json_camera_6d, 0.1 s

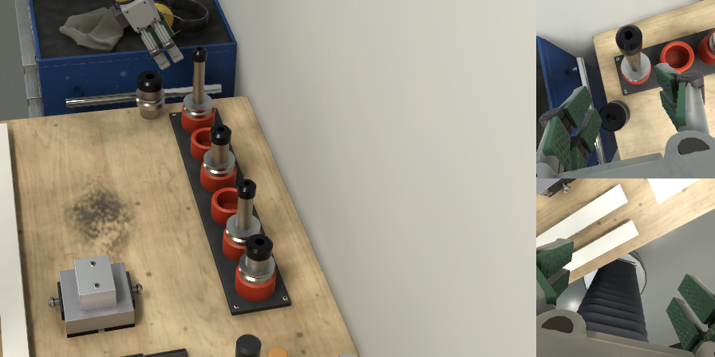R -490 115 1243, -8 74 66, -49 55 -68, 112. L -210 -269 1761, 37 59 71, 29 66 -70, 75. Camera 1192, 8 -74 -66
{"right": {"position": [-0.490, 0.115, 1.243], "rotation": [0.870, 0.379, -0.317, -0.487, 0.551, -0.678], "gripper": 0.112}, "left": {"position": [-0.210, -0.269, 1.761], "rotation": [0.882, -0.465, -0.074, 0.288, 0.658, -0.696], "gripper": 0.075}}

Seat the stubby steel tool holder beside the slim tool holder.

{"right": {"position": [-0.489, 0.115, 1.244], "rotation": [0.870, 0.378, -0.317, -0.487, 0.551, -0.678], "gripper": 0.112}, "left": {"position": [-0.247, -0.256, 1.799], "rotation": [0.900, -0.434, 0.024, 0.330, 0.647, -0.688], "gripper": 0.084}}
